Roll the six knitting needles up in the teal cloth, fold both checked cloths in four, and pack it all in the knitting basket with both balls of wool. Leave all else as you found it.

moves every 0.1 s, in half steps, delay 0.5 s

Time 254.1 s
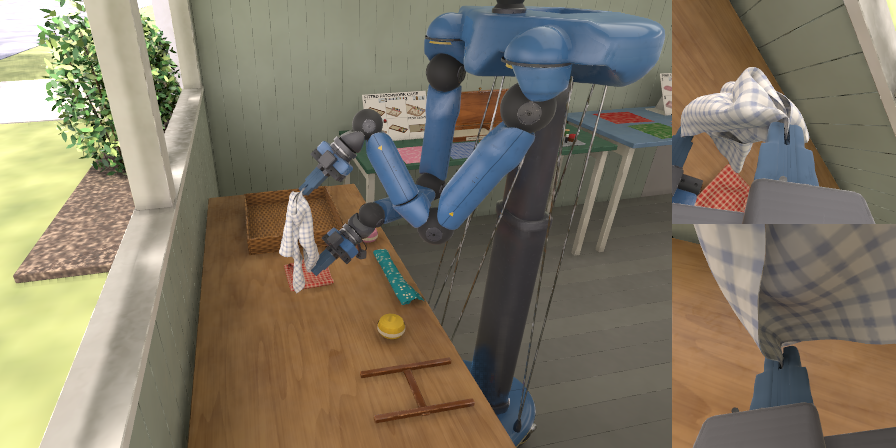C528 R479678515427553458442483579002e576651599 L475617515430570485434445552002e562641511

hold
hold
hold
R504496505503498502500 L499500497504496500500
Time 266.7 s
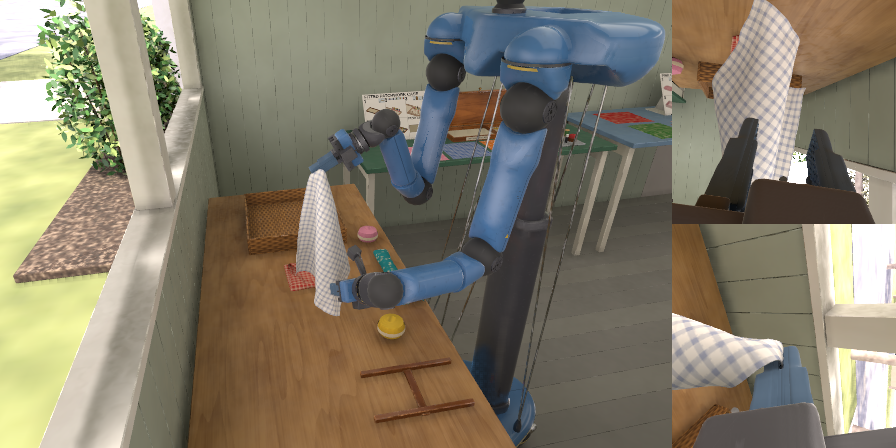C528 R480610534415550482452413489002e561646580 L499669485462552577408489462040e585649486

R497500501486510496500
R497500501484512495500
R498500499483514494500
R498498499478514493500
R497498501478516493500
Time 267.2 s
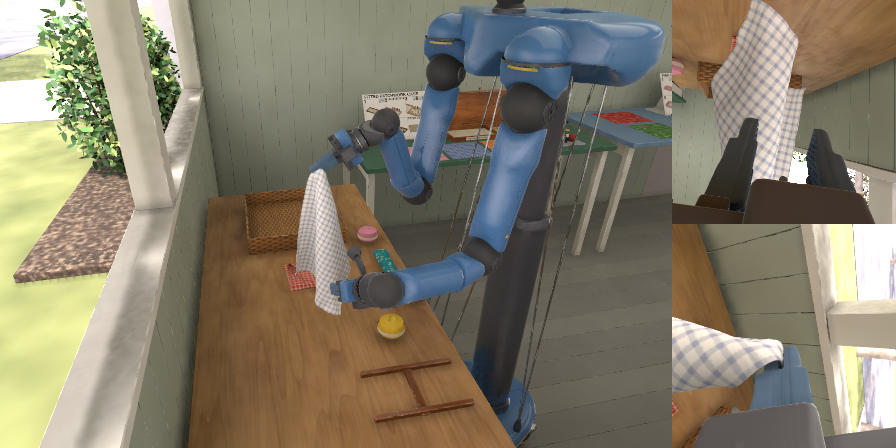C528 R480610534415550482450414495002e560646580 L499669485462552577408489462040e585649486

R497498501477518492500
R498500499475518491500
R497500501475518491500
R497498501473518490500
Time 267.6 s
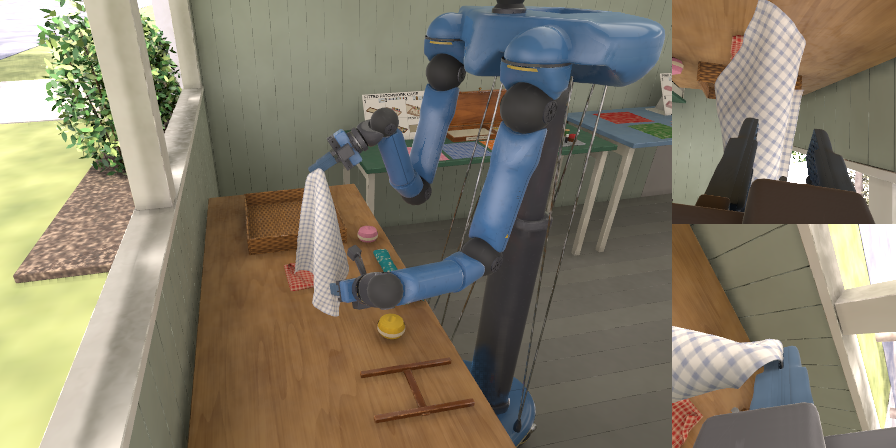C528 R480611533416552484446416511002e559645579 L499669485462552577408489462040e585649486

R497498501473520490500
R497500501472522492500
R496500500470520490500
R497500498472520489500
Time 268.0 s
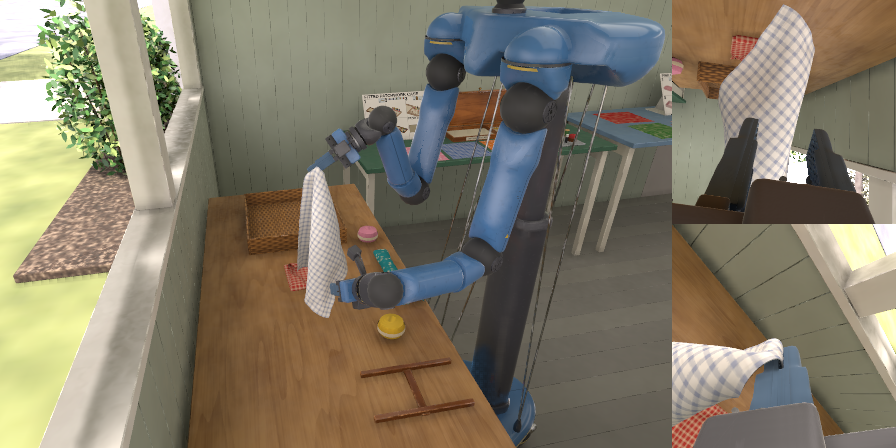C528 R479610533417554485444424533002e558644577 L499669485462552577408489462040e585649486

R498498499472522489500
R498498499470520490500
R497500501472520492500
R497500501473520490500
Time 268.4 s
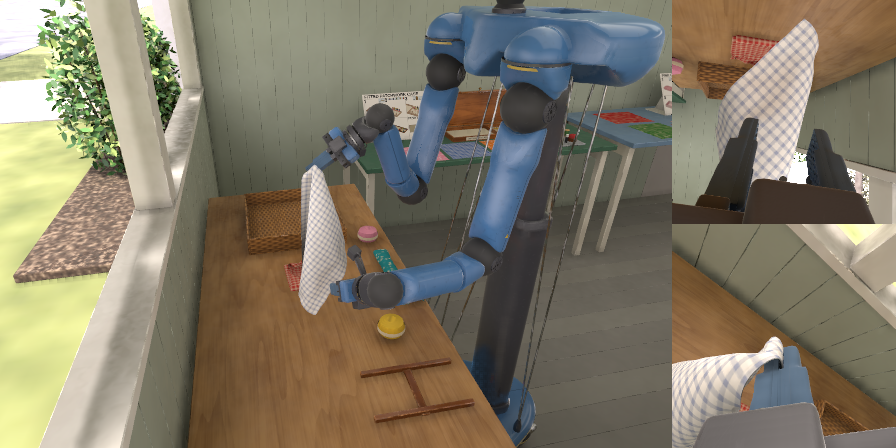C528 R478610533419557486446438557002e556643575 L499669485462552577408489462040e585649486

R498500499473520490500
R498500499473520490500
R498500499475518491500
R498500499477518492500
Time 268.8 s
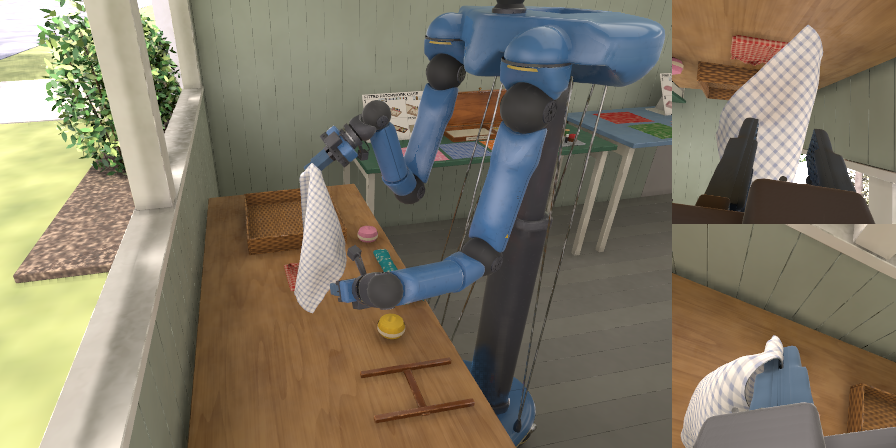C528 R477610533422561485452457577002e553642574 L499669484462552577408489462040e585649486

R498500499477518495500
R498498499477520495500
R497498501475520494500
R498500499475520494500
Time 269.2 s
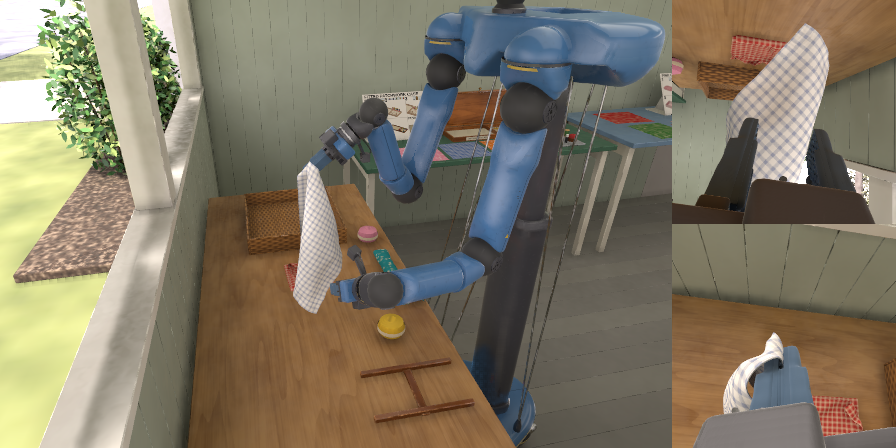C528 R477610533424563484463478590002e551641573 L499669485462552577408489462040e585649486

R500500500475522494500
R499500502475524494500
R497500501475524494500
R498500499475522494500
